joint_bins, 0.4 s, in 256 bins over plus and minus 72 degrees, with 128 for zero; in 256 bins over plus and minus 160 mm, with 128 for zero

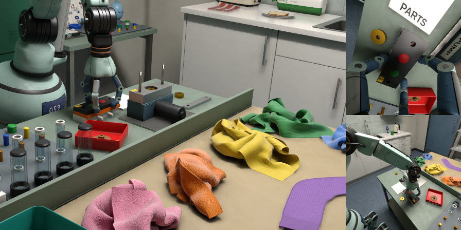R joints 33 20 99 8 51 -27, 401 -267 43, 0 -1 -100, 98 -19 0, 71, tips 0 -46 147, 36 22 146, -36 23 147. Torso joints 148. Base. Camera 1167 -1484 570, -37 86 -36, 91 42 6

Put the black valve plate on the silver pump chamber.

128 127 127 128 129 128 92 128 133 128 126 124 128 130 125 128 128 128 128 128
